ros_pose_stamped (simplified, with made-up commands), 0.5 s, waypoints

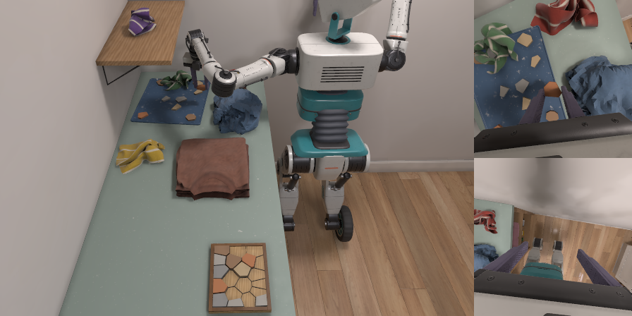R 370 -29 373, 0 0 -100, 0 -100 0, 128. L 157 585 116, 14 -3 -99, -25 -97 -1, 43. Base. Camera -1413 474 1060, 74 -3 -67, -4 -100 0
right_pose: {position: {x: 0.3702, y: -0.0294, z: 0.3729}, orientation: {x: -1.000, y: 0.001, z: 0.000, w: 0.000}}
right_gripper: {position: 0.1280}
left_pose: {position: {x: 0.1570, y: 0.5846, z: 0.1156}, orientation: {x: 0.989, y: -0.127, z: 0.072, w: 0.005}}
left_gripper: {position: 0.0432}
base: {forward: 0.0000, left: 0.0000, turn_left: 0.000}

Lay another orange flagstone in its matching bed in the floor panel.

right_pose: {position: {x: 0.3707, y: -0.0294, z: 0.3734}, orientation: {x: -1.000, y: 0.000, z: 0.000, w: 0.001}}
left_pose: {position: {x: 0.1331, y: 0.5612, z: 0.1731}, orientation: {x: 0.981, y: -0.179, z: 0.071, w: 0.014}}
left_gripper: {position: 0.0332}
base: {forward: -0.0002, left: 0.0000, turn_left: 0.000}
